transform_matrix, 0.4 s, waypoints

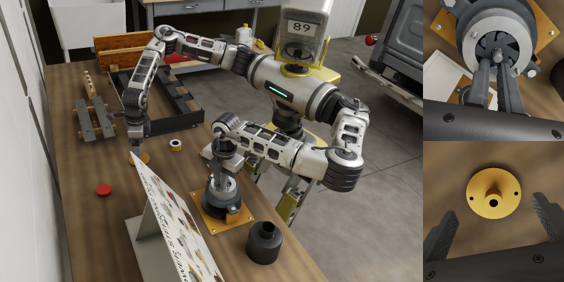R 488 -273 56, 0 0 -100, -56 -83 0, 89. L 417 76 122, 0 0 -100, -22 98 0, 11. Base. Camera 913 547 828, -54 -57 -63, -76 65 6
right matrix: 0.826 -0.563 0.001 0.488 -0.563 -0.826 0.001 -0.273 0.000 -0.002 -1.000 0.056; gripper: 0.089
left matrix: -0.975 -0.222 0.001 0.417 -0.222 0.975 0.003 0.076 -0.001 0.003 -1.000 0.122; gripper: 0.011
base: 0.000 0.000 0.000

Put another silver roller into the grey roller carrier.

right matrix: 0.826 -0.563 0.002 0.488 -0.563 -0.826 0.001 -0.273 0.001 -0.002 -1.000 0.056
left matrix: -0.975 -0.222 0.001 0.417 -0.222 0.975 0.004 0.076 -0.002 0.003 -1.000 0.122; gripper: 0.024
